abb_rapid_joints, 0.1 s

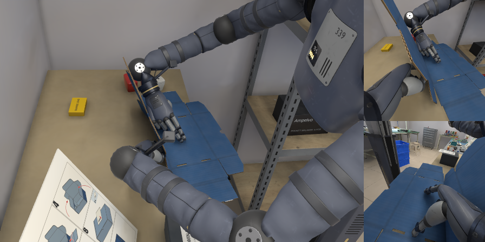R joints 36 41 -56 69 98 -92 -78, 380 -250 16, -47 -8 -88, -21 98 3, 96, tips 14 -11 123, 24 106 124, 13 108 125, -10 40 67, -21 39 59. L joints 42 18 -64 72 92 -63 -28, 427 -40 53, -53 -19 -83, -33 94 -1, 0, tips 33 -78 95, 28 -106 123, 5 -40 64, -10 -37 59, -22 -38 54. Torso joints 792. Base. Camera 457 594 723, -9 -78 -63, -100 4 8
T_ROB_R: MoveAbsJ [36.1,40.6,-56.2,68.6,98.4,-91.9,-77.6], vmax, fine, tool0;
T_ROB_R: g_MoveTo 96.0;
T_ROB_R: Set_thumb [13.5,-10.8,123.2];
T_ROB_R: Set_index [24.3,106.4,124.0];
T_ROB_R: Set_middle [12.7,108.0,125.1];
T_ROB_R: Set_ring [-10.2,39.9,66.6];
T_ROB_R: Set_little [-21.1,38.8,59.5];
T_ROB_L: MoveAbsJ [41.8,18.1,-64.0,72.4,92.4,-63.1,-27.8], vmax, fine, tool0;
T_ROB_L: g_MoveTo 0.0;
T_ROB_L: Set_thumb [32.8,-77.9,94.9];
T_ROB_L: Set_index [27.5,-105.5,122.8];
T_ROB_L: Set_middle [5.4,-39.9,63.8];
T_ROB_L: Set_ring [-9.6,-37.2,58.7];
T_ROB_L: Set_little [-22.1,-37.5,54.0];
Set_torso [792.5];
Set_base [0.0,0.0,0.0];

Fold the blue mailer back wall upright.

T_ROB_R: MoveAbsJ [35.8,40.0,-57.8,68.1,95.4,-90.1,-75.6], vmax, fine, tool0;
T_ROB_R: Set_thumb [14.5,-11.8,122.4];
T_ROB_R: Set_index [23.5,106.4,124.4];
T_ROB_R: Set_middle [-3.3,105.0,128.1];
T_ROB_R: Set_ring [-10.4,40.0,67.0];
T_ROB_R: Set_little [-21.5,38.8,59.3];
T_ROB_L: MoveAbsJ [42.1,17.4,-64.2,72.0,92.7,-63.6,-28.3], vmax, fine, tool0;
T_ROB_L: Set_thumb [34.4,-78.5,93.9];
T_ROB_L: Set_index [33.5,-109.5,120.8];
T_ROB_L: Set_middle [5.4,-39.8,63.5];
T_ROB_L: Set_ring [-9.4,-37.7,59.4];
T_ROB_L: Set_little [-22.0,-37.5,53.9];
Set_torso [791.2];
Set_base [0.1,0.0,0.0];
